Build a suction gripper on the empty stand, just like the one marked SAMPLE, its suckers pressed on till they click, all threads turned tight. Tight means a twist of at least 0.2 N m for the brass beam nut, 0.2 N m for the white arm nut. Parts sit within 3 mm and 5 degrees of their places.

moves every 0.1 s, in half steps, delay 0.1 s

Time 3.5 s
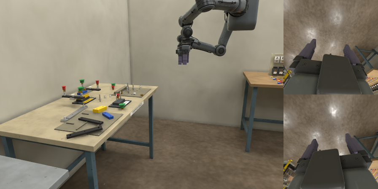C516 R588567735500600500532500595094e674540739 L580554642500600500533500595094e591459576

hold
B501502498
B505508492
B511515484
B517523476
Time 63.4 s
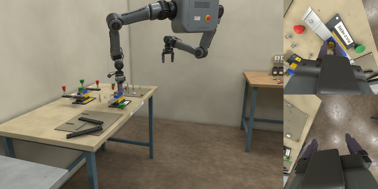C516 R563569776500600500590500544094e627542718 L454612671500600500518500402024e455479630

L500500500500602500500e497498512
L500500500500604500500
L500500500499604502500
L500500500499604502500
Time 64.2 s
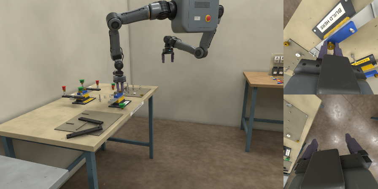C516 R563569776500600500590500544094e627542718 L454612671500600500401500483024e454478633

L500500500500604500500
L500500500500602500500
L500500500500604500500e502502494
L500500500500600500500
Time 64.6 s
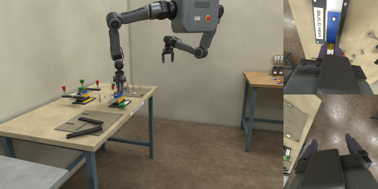C516 R563569776500600500590500544094e627542718 L454612671500600500419500558024e454478633

L498500499500578500500
L498500499500552500511
L498500499500526500500
hold
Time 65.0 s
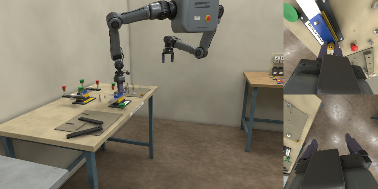C516 R563569776500600500590500544094e627542718 L454612671500600500450500587024e454478633

hold
hold
L500500500
L502500501500498500500
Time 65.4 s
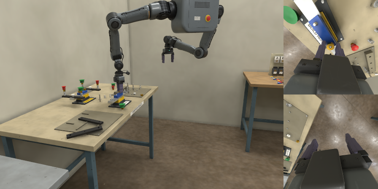C516 R563569776500600500590500544094e627542718 L454612671500600500450500587035e454478633

L502500501500484500500
L500500500500466500500
L500500500500436500500
L500500500500410500500
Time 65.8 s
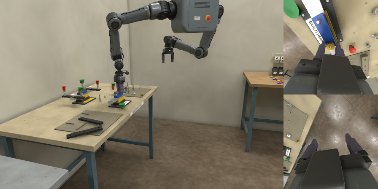C516 R563569776500600500590500544094e627542718 L454612671500600500428500570035e454478632

L500500500500398500500e500500500
L500500500500396500500
L501500503500398500500
L501500498500396500500
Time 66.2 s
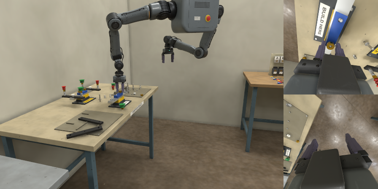C516 R563569776500600500590500544094e627542718 L454612671500600500400500499035e454479632

L500500500500396500500
L500500500500396500500
L499500502502396501500
L500500500500396500500
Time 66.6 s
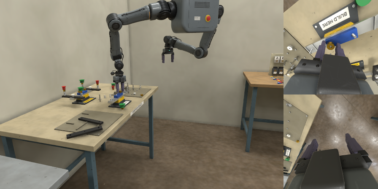C516 R563569776500600500590500544094e627542718 L454612671500600500431500428035e455480630

L500500500500396500500
L500500500500398500500e500500500
L500500500500396500500
L499500502500396500500
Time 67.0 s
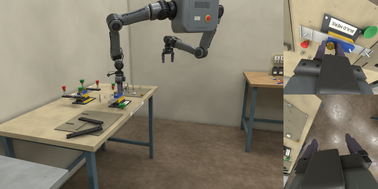C516 R563569776500600500590500544094e627542718 L454612671500600500503500400035e455480629

L500500500500396500500
L500500500500396500500
L501500498500396500500
L499500497500396500500
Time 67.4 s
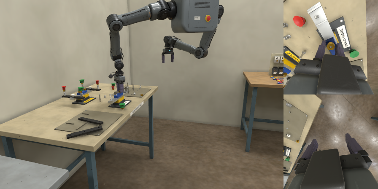C516 R563569776500600500590500544094e627542718 L454612671500600500573500432035e456481628

L500500500500396500500e499498502
L500500500500396500500
L501500503500398500500
L501500498500396500500
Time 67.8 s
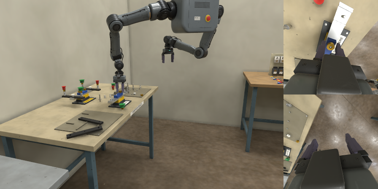C516 R563569776500600500590500544094e627542718 L454612671500600500600500504035e456481628

L500500500500396500500
L498500499500396500500
L499500502502396501500
L500500500502400501500
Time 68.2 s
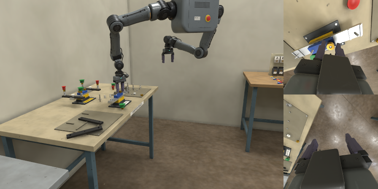C516 R563569776500600500590500544094e627542718 L454612671500600500567500574035e456482627

L500500500500422500500
L500500500500450500500
L500500500500474500500
hold
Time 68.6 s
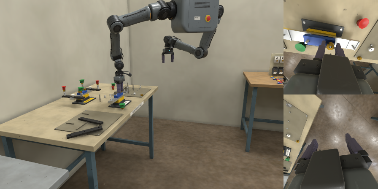C516 R563569776500600500590500544094e627542718 L454613671499600500530500595035e457483626

hold
L500500500500500500475
hold
hold
hold
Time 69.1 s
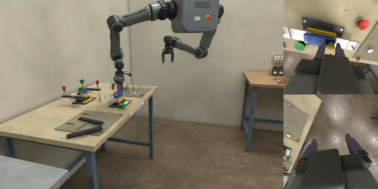C516 R563569776500600500590500544094e627542718 L454613671500600500530500595025e457483626

hold
hold
L500500500500504500500
L500500500500516500500
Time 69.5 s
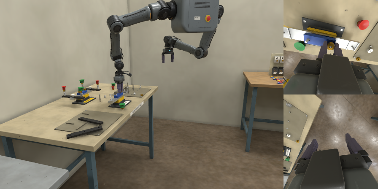C516 R563569776500600500590500544094e627542718 L454613671500600500531501595024e457483626

L500502500500534500500
L500502500500564500500e496494509
L500502500500590500500
L500502500500602500500
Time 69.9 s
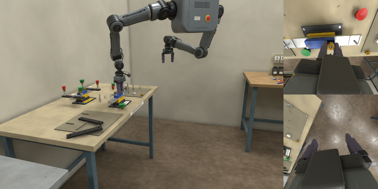C516 R563569776500600500590500544094e627542718 L454613671500600500570500572024e456482627

L500502500500604500500
L500502500498604499500
L500502500500604500500
L500500500500604500500
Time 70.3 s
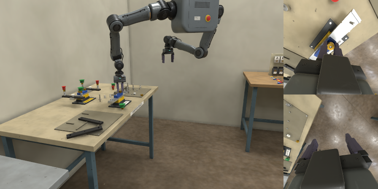C516 R563569776500600500590500544094e627542718 L454613671500600500600500501024e456482628

L500500500500604500500
L500500500500604500500
L500500500499604502500
L500500500499604502500e496494509
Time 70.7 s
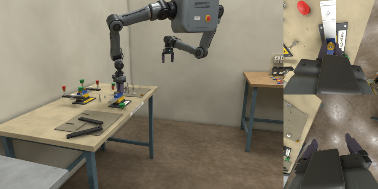C516 R563569776500600500590500544094e627542718 L454613671500600500571500429024e456481628

L500500500500604500500
L500500500500604500500
L500500500500604500500
L499500502500604500500
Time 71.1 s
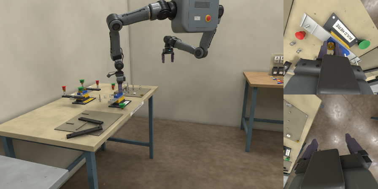C516 R563569776500600500590500544094e627542718 L454613671500600500499500400024e455480629

L499500502499604502500
L499500502499604502500
L499500502500604500500e496494509
L499500502500604500500
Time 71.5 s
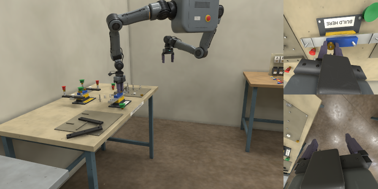C516 R563569776500600500590500544094e627542718 L454613671500600500428500430024e455480630

L499500502500604500500
L499500502499604502500
L499500502499606502500
L499500502500604500500
